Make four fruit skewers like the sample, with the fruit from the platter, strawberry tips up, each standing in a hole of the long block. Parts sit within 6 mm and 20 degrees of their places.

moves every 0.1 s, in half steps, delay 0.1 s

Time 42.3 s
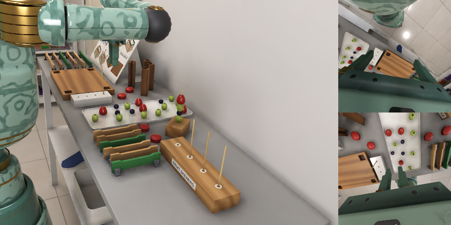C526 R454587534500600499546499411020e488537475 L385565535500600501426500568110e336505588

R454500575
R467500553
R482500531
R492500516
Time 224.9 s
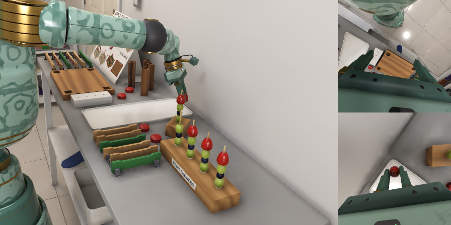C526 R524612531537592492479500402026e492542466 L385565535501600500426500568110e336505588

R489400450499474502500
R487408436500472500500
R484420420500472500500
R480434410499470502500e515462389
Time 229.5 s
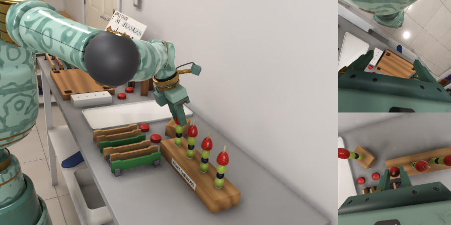C526 R515604458534593517546500411026e478536380 L385565535501600501426500568110e336505588

hold
hold
hold
R494496499
R488486496
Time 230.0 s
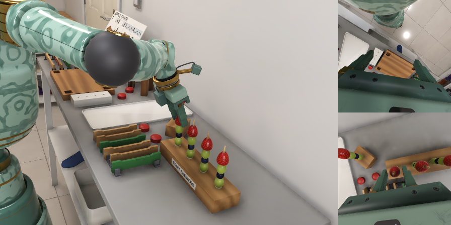C526 R515603458534593517546500411040e478536380 L385565535501600501426500568110e336505588

R477470497498500504500
R460452505496500509500
R446440518492500516500
R439438532489500521500
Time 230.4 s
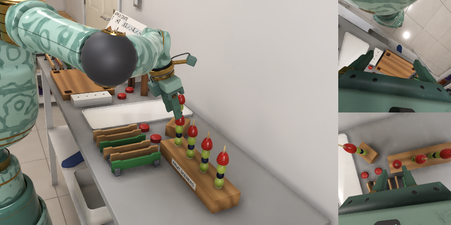C526 R507594459528595514546500411040e478535380 L385565535501600501426500568110e336505588

R437440545487500527500
R436442553486500529500
R437444556486500529540e556476581
R438448556488500525540e548468582
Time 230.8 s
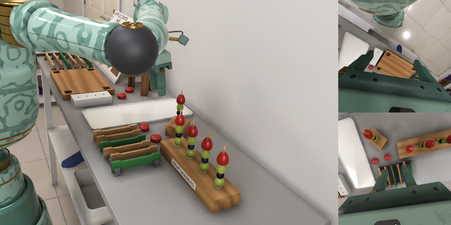C526 R494582469509599505546500411042e488533394 L385565535501600501426500568110e336505588

R447456552491500518540e538468572
R459470538495500511517
R474480525497500505500
R485488513
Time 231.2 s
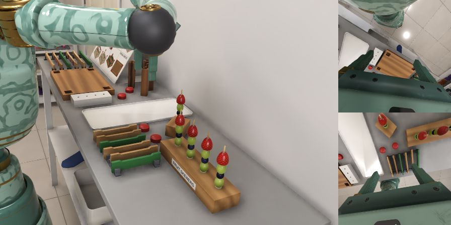C526 R486575477500600500546500411090e494527406 L385565535501600501426500568110e336505588

R490494506
hold
R497498501
hold
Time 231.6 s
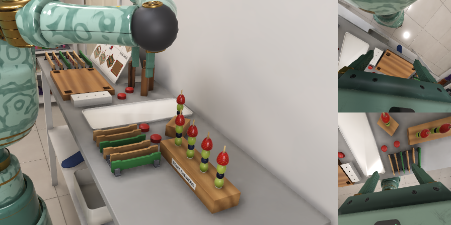C526 R485574478500600500546500411090e494527407 L385565535501600501426500568110e336505588

hold
R500500500
hold
hold
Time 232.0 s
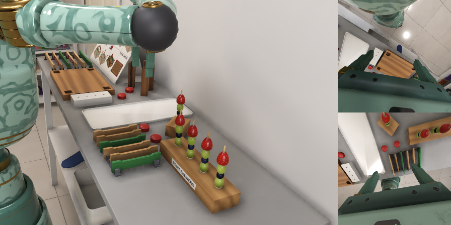C526 R485574478500600500546500411090e494527407 L385565535501600501426500568110e336505588

hold
hold
hold
hold
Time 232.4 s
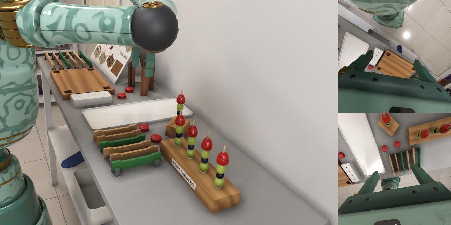C526 R485574478500600500546500411090e494527407 L385565535501600501426500568110e336505588

done
